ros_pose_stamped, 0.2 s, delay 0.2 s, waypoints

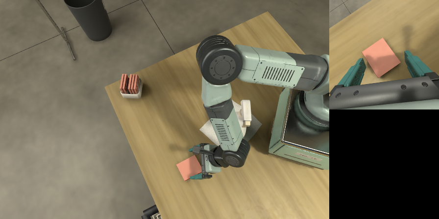R 342 241 37, 55 20 -81, 34 -94 0, 94. Camera 300 418 1035, 21 -33 -92, -94 -33 -10
pose: {position: {x: 0.3424, y: 0.2412, z: 0.0368}, orientation: {x: -0.937, y: -0.167, z: -0.303, w: 0.052}}
gripper: {position: 0.0940}

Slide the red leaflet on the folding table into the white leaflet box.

pose: {position: {x: 0.3417, y: 0.2431, z: 0.0248}, orientation: {x: -0.934, y: -0.172, z: -0.307, w: 0.051}}
